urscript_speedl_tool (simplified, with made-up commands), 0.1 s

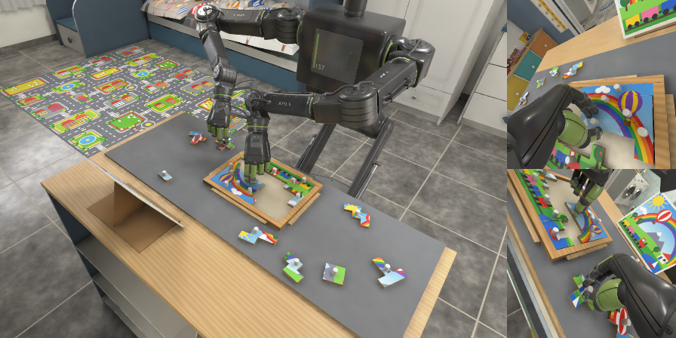R -83 698 978, 0 100 0, -13 0 -99, 4, tips 15 37 125, 24 55 125, 6 57 126, -10 40 64, -21 39 58. L 9 691 783, 0 100 1, 3 -1 100, 23, tips 15 -28 125, 24 -65 126, 7 -65 125, -9 -40 66, -21 -39 60. Base. Camera 732, 2 65 76, 100 -3 0

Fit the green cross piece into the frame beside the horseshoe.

right: speedl(in_tool([0.000, 0.000, 0.000, 0.00, 0.00, 0.00]), a=5)
right: rq_move(255)
right: set_thumb([0.000, 0.000, 0.000])
right: set_index([0.000, 0.000, 0.000])
right: set_middle([0.000, 0.000, 0.000])
right: set_ring([0.000, 0.000, 0.000])
right: set_little([0.000, 0.000, 0.000])
left: speedl(in_tool([0.001, -0.005, -0.063, 0.00, -0.01, 0.04]), a=5)
left: rq_move(195)
left: set_thumb([0.000, 0.000, 0.000])
left: set_index([0.000, 0.000, 0.000])
left: set_middle([0.000, 0.000, 0.000])
left: set_ring([0.000, 0.000, 0.000])
left: set_little([0.000, 0.000, 0.000])
set_base([0.000, 0.000, 0.00])
